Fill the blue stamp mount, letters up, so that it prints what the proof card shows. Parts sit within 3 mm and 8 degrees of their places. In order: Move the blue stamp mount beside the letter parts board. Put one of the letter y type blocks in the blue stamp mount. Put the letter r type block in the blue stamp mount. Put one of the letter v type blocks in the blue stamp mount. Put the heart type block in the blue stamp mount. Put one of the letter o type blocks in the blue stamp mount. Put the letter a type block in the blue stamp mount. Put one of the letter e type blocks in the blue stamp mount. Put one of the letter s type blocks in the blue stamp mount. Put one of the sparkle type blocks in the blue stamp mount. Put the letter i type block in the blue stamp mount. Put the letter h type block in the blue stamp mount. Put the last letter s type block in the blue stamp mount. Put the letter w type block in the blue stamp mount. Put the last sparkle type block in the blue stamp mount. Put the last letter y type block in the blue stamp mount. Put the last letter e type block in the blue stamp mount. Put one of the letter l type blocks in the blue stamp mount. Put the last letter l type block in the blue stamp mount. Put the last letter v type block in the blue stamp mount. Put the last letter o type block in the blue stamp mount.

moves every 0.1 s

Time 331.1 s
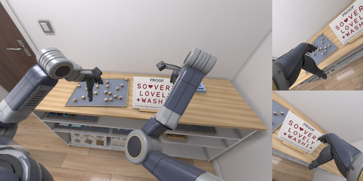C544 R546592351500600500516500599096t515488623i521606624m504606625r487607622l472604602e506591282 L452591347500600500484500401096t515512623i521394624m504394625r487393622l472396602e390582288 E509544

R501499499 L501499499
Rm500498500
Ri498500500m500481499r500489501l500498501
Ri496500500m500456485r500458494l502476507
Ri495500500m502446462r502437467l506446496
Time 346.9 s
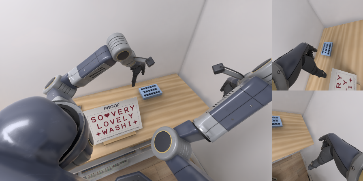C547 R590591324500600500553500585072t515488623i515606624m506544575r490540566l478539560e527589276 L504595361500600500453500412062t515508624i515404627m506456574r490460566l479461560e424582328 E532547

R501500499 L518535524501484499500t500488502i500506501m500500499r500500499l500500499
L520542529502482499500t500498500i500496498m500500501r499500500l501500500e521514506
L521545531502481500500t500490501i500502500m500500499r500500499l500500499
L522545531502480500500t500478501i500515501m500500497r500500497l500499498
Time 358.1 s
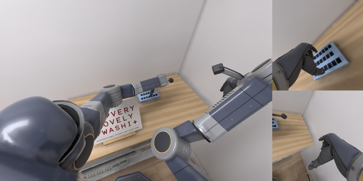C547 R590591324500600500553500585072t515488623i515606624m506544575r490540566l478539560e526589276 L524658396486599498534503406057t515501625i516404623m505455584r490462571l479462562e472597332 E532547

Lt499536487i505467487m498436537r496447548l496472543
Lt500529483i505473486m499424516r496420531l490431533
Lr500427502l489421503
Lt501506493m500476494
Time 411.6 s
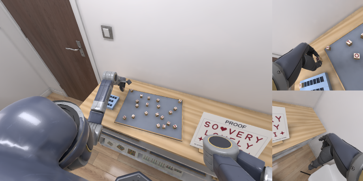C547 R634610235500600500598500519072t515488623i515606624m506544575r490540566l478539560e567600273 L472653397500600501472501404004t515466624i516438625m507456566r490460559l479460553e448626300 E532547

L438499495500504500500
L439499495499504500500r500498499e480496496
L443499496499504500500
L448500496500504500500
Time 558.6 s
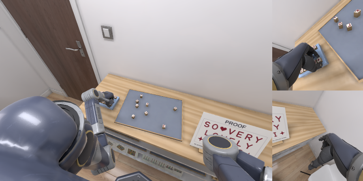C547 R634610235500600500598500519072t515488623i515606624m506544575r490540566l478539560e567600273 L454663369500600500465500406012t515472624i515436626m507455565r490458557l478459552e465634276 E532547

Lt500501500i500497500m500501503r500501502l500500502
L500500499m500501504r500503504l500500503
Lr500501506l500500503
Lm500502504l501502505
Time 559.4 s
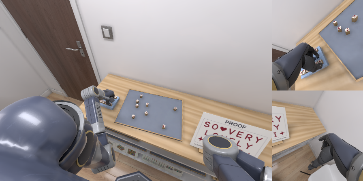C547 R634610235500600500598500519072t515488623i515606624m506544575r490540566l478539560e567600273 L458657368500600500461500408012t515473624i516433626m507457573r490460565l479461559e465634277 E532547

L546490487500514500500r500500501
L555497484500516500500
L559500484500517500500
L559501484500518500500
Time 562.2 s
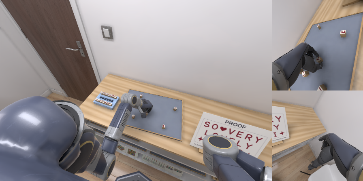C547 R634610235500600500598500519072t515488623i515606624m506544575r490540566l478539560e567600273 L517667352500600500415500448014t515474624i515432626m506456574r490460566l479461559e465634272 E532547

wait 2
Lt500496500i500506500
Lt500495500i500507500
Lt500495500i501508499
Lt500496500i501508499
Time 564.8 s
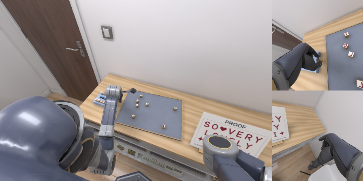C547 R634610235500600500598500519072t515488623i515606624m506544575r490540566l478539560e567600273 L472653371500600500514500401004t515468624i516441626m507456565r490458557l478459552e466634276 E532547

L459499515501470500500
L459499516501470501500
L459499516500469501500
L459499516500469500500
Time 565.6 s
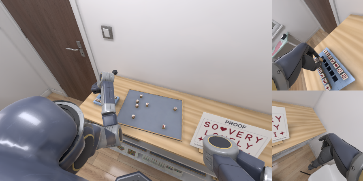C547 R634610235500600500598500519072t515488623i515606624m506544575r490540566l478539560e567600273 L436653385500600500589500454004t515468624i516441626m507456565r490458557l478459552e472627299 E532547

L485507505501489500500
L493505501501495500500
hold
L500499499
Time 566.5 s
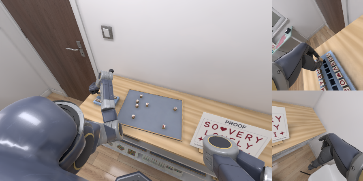C547 R634610235500600500598500519072t515488623i515606624m506544575r490540566l478539560e567600273 L432655387500600501593500463004t516468625i516441626m507456565r490458557l478459552e472626302 E532547

L500503499500498500500
L500507500500496500500
L501509500
L501510499500498500500
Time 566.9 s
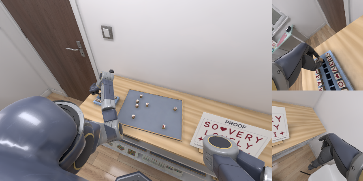C547 R634610235500600500598500519072t515488623i515606624m506544575r490540566l478539560e567600273 L432657387500600501594500466004t516468625i516441626m507456565r490458557l478459552e472625302 E532547

L500509499
L499507499
L499506499
L500505499
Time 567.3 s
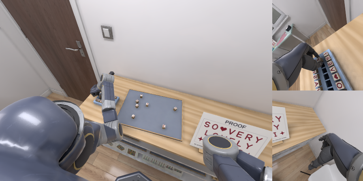C547 R634610235500600500598500519072t515488623i515606624m506544575r490540566l478539560e567600273 L432661387500600500595500467004t516468625i516441626m507456565r490458557l478459552e471626302 E532547

L500504499
L500503499
hold
hold
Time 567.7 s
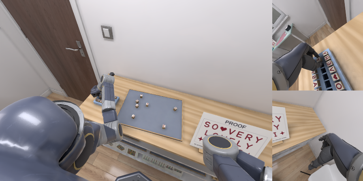C547 R634610235500600500598500519072t515488623i515606624m506544575r490540566l478539560e567600273 L432663387500600500595500468004t515468625i516441626m507456565r490458557l478459552e471626302 E532547

hold
Lt501496499i501504499
Lt501500500i500501500
Lt500502500i500499500
Lt500503500i500497500
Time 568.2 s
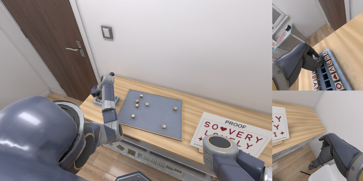C547 R634610235500600500598500519072t515488623i515606624m506544575r490540566l478539560e567600273 L432663387500600500595500467006t516469625i516440626m507456565r490458557l478459552e471626301 E532547

Lt500504500i500496500
Lt500505500i499493500m500500502r500500502l500500502
Lt500502500i499495499r500502503l501502503
Lm500501507r501503504l501502503
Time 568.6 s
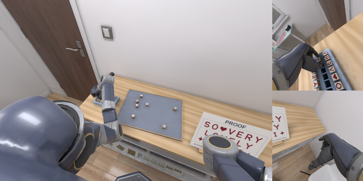C547 R634610235500600500598500519072t515488623i515606624m506544575r490540566l478539560e567600273 L432663387500600500595500467014t515474625i515434626m507456567r490459560l479460554e471626301 E532547

Lr500502504l500501502
Lm499499504r500501503l500500502
L500494499i500501500m500500502l500500502
L500484499m500500502r500500502
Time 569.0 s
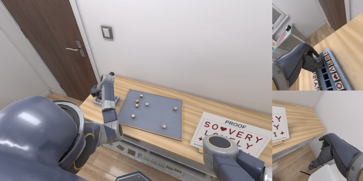C547 R634610235500600500598500519072t515488623i515606624m506544575r490540566l478539560e567600273 L432661387500600500595500467013t515473625i515433625m506457572r490461563l478461557e471626302 E532547

L508479495500506500500m500500502r500500502l500500502
L521482488500516500500
L531489482500524500500m500500501r500499502l500500502
L537495479500529500500l501500501
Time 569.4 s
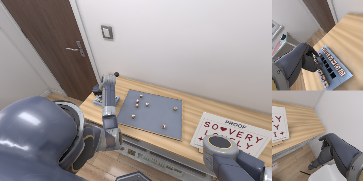C547 R634610235500600500598500519072t515488623i515606624m506544575r490540566l478539560e567600273 L442655382500600501583500444013t515473625i515433625m507457574r490460566l478461559e472629294 E532547

L539499478500530500500
L540501478500531500500
L539501479500531500500
L539501479500531500500
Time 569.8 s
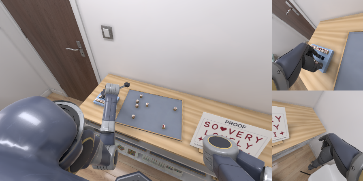C547 R634610235500600500598500519072t515488623i515606624m506544575r490540566l478539560e567600273 L459655373499600501548501412013t515473625i515434625m507457574r490460566l479460559e468634278 E532547

L539501478499531499500
L539500478499530499500
L539500479500530500500
L540501479500531500500
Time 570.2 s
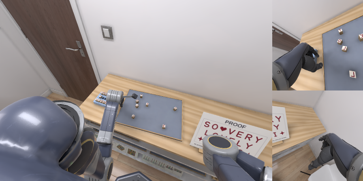C547 R634610235500600500598500519072t515488623i515606624m506544575r490540566l478539560e567600273 L477656364499600500503500400013t515473625i515434625m507457574r490460566l479460559e463635268 E532547

L539501479500531499500
L539501479500531499500
L539501478499531500500
L539500478499531500500
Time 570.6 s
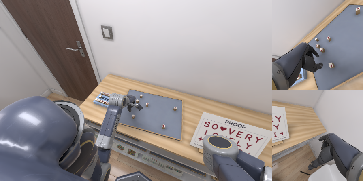C547 R634610235500600500598500519072t515488623i515606624m506544575r490540566l478539560e567600273 L494656355499600500457500410013t515473625i515434625m507457574r490460566l479460559e461634264 E532547

L539500479500530500500
L539500479500530499500
L539501478500531499500
L539500479500531500500
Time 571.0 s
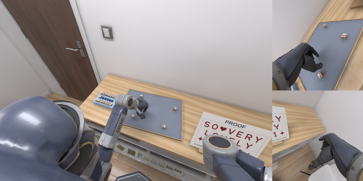C547 R634610235500600500598500519072t515488623i515606624m506544575r490540566l478539560e567600273 L512656346500600500421500438013t515473625i515434625m507457574r490460566l479460559e462635266 E532547

L539500479500531500500
L539500479500531499500
L538501479499530500500
L539501479499530500500
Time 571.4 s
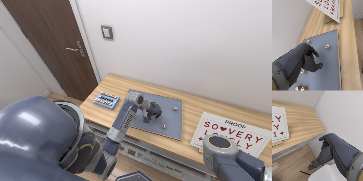C547 R634610235500600500598500519072t515488623i515606624m506544575r490540566l478539560e567600273 L529657337499600500402499480013t515473625i515434625m507457574r490460566l479460559e466634273 E532547

L537500479500529499500
L535500480500528499500
L527504485500522500500
L517510490500514500500
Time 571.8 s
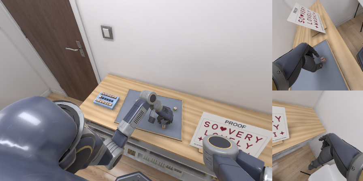C547 R634610235500600500598500519072t515488623i515606624m506544575r490540566l478539560e567600273 L542658330499600500401499515013t515473625i515434625m507457574r490460566l479460559e472633282 E532547

L508510495500507499500
L502505498
hold
hold
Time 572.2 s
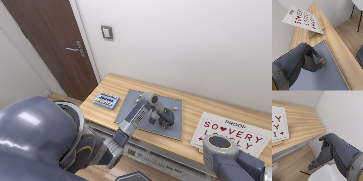C547 R634610235500600500598500519072t515488623i515606624m506544575r490540566l478539560e567600273 L544661328500600500402500521013t515473625i515434625m507457574r490460566l479460559e472633282 E532547

hold
hold
hold
L499499500
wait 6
L498505499i500499500
L497511498
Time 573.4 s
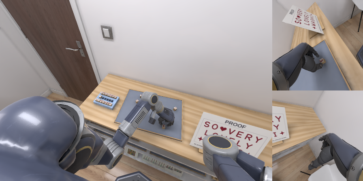C547 R634610235500600500598500519072t515488623i515606624m506544575r490540566l478539560e567600273 L544661329500600500402500521013t515473625i515433625m507457574r490460566l479460559e472633282 E532547

L497514498
L498512499
L499507499
hold
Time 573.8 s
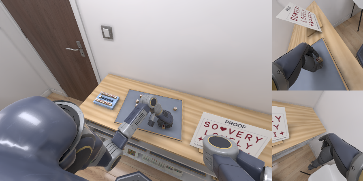C547 R634610235500600500598500519072t515488623i515606624m506544575r490540566l478539560e567600273 L543666328500600500402500521013t515473625i515433625m507457574r490460566l479460559e471633280 E532547

hold
hold
Lt499494500i500505500
hold
Lt500494500i500505500
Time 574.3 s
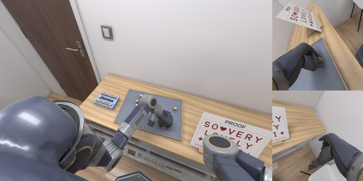C547 R634610235500600500598500519072t515488623i515606624m506544575r490540566l478539560e567600273 L543666328500600500402500521006t515468625i515437625m507457574r490460566l479460559e471633280 E532547

Lt500495500i500505500
Lt500495500i500505500
Lt500498499i500503499
Lt501494498i501506498m500500498r500500498l500500499
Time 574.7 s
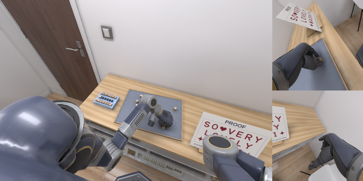C547 R634610235500600500598500519072t515488623i515606624m506544575r490540566l478539560e567600273 L543666328500600500402500521004t515467625i515439626m507457574r490460566l479461559e471633280 E532547

Lt501492497i501507497m500500497r500500497l500500497
L499495500t501491498i501508498m500500497r500500497
L499484500m500500497r500500497l501500498
L496474501500497500500m500500497r500500497l501499498
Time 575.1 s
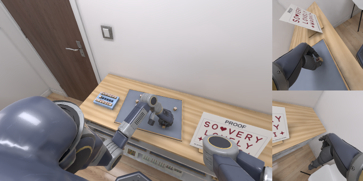C547 R634610235500600500598500519072t515488623i515606624m506544575r490540566l478539560e567600273 L543662328500600500402500521003t515466625i515439626m507457570r490460562l479460556e471633281 E532547

L489467505500492501500m500500497r500500497l500499498
L479472510500484501500
L470486515500475500500m500500497r500499497l500500498
L464497518499470500500
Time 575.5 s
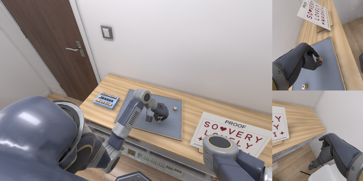C547 R634610235500600500598500519072t515488623i515606624m506544575r490540566l478539560e567600273 L535653333500600500400500498003t515466625i515439626m507456567r490460560l479459554e469633279 E532547

L462499520500469500500
L462499520500469500500m500499498r500499499l500499499
L462500519500469500500
L463500519501469500500
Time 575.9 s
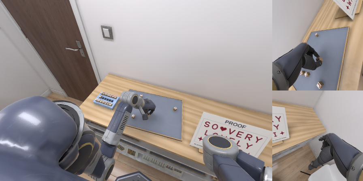C547 R634610235500600500598500519072t515488623i515606624m506544575r490540566l478539560e567600273 L517653343500600500415500447003t515466625i515439626m507455565r490458558l478459552e464635270 E532547

L463499519501469501500
L462499520500469501500
L463499520500469500500
L463499519500469500500
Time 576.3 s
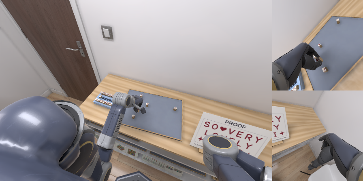C547 R634610235500600500598500519072t515488623i515606624m506544575r490540566l478539560e567600273 L501653352500600500449500414003t515466625i515439626m507455564r490458558l478459552e462635266 E532547

L463500519501469500500
L462500519501469501500
L462499519500469501500
L463499519500469500500
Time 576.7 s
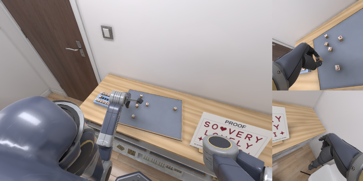C547 R634610235500600500598500519072t515488623i515606624m506544575r490540566l478539560e567600273 L484653360500600500493500400003t515466625i515439626m507455564r490458558l478459552e462635266 E532547

L463499519500469500500
L463499519500468500500
L463499520501468501500
L463499519500469501500
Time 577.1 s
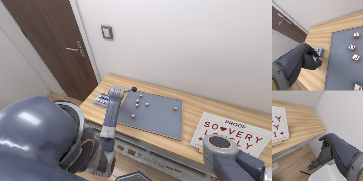C547 R634610235500600500598500519072t515488623i515606624m506544575r490540566l478539560e567600273 L470653368500600500535500406003t515466625i515439626m507455564r490458558l478459552e466634273 E532547

L463499519500469500500
L463499520501469500500e516494530
L463499519501469501500
L465499518500470501500
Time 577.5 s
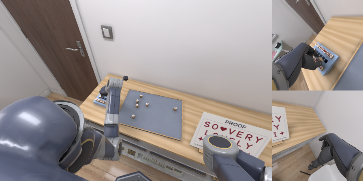C547 R634610235500600500598500519072t515488623i515606624m506544575r490540566l478539560e567600273 L452652378500600500578500437003t515466625i515439626m507455564r490458558l478459552e472632286 E532547

L466499517500472500500
L473502514500478500500
L481506509500485501500
L490506504500492501500
